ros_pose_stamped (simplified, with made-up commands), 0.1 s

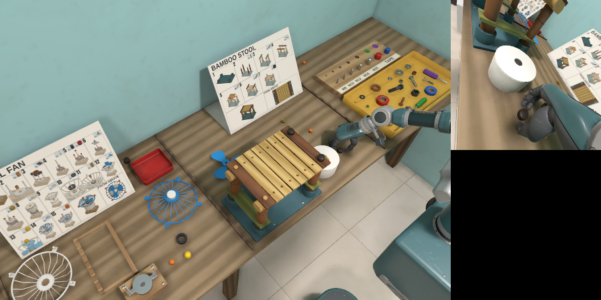R 502 -337 15, 0 0 -100, 70 72 0, 33, tips 15 22 124, 24 71 125, 6 71 125, -10 40 66, -21 39 60. Base. Camera 77 578 1181, 48 -37 -80, -61 -79 0
pose: {position: {x: 0.5017, y: -0.3374, z: 0.0146}, orientation: {x: 0.377, y: 0.926, z: -0.001, w: 0.001}}
gripper: {position: 0.0334}
thumb: {thumb_x: 0.0149, thumb_y: 0.0225, thumb_z: 0.1243}
index: {index_x: 0.0238, index_y: 0.0710, index_z: 0.1254}
middle: {middle_x: 0.0063, middle_y: 0.0707, middle_z: 0.1253}
ring: {ring_x: -0.0096, ring_y: 0.0403, ring_z: 0.0659}
little: {little_x: -0.0210, little_y: 0.0387, little_z: 0.0599}
base: {forward: 0.0000, left: 0.0000, turn_left: 0.000}

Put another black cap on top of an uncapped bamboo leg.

pose: {position: {x: 0.5016, y: -0.3372, z: 0.0146}, orientation: {x: 0.377, y: 0.926, z: 0.000, w: 0.002}}
gripper: {position: 0.0311}
thumb: {thumb_x: 0.0149, thumb_y: 0.0244, thumb_z: 0.1243}
index: {index_x: 0.0238, index_y: 0.0690, index_z: 0.1254}
middle: {middle_x: 0.0063, middle_y: 0.0687, middle_z: 0.1253}
ring: {ring_x: -0.0097, ring_y: 0.0405, ring_z: 0.0654}
little: {little_x: -0.0208, little_y: 0.0386, little_z: 0.0600}
